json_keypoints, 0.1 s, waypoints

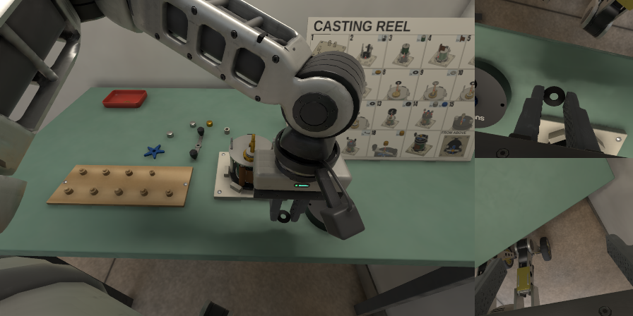R 400 -357 1075, 0 0 -100, 0 -100 0, 110. L 300 20 906, 0 0 -100, -33 94 0, 23. Base. Head 22 45. Camera 115 30 1204, 65 26 -71, 37 -93 0
{"right": {"points": [400.1, -356.9, 1195.1, 400.1, -291.9, 1075.1, 400.1, -421.9, 1075.0]}, "left": {"points": [299.5, 20.5, 1026.3, 292.7, 40.6, 906.3, 306.9, 0.3, 906.4]}, "base": [0.0, 0.0, 0.000], "head": [0.379, 0.790]}

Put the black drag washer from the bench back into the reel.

{"right": {"points": [400.1, -356.7, 1194.6, 400.1, -291.6, 1074.6, 400.1, -421.6, 1074.6]}, "left": {"points": [333.5, 57.0, 1114.4, 327.3, 72.6, 994.5, 338.5, 41.9, 994.4]}, "base": [-0.2, 0.0, 0.000]}
